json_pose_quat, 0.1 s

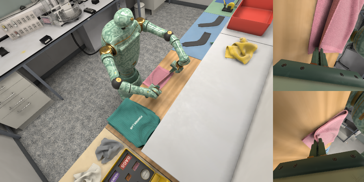R 520 -145 36, -36 67 -65, -88 -1 47, 3. L 544 94 32, -47 -9 -88, -88 0 48, 3. Base. Camera 909 -750 1054, -42 38 -82, 79 60 -12
{"right": {"position": [0.520, -0.145, 0.036], "rotation": [0.084, -0.581, 0.699, 0.409], "gripper": 0.003}, "left": {"position": [0.544, 0.094, 0.032], "rotation": [0.204, 0.694, -0.676, -0.143], "gripper": 0.003}, "base": [0.000, 0.000, 0.000]}

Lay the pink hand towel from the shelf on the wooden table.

{"right": {"position": [0.519, -0.145, 0.036], "rotation": [0.084, -0.581, 0.699, 0.407], "gripper": 0.000}, "left": {"rotation": [0.203, 0.694, -0.676, -0.143], "gripper": 0.000}}
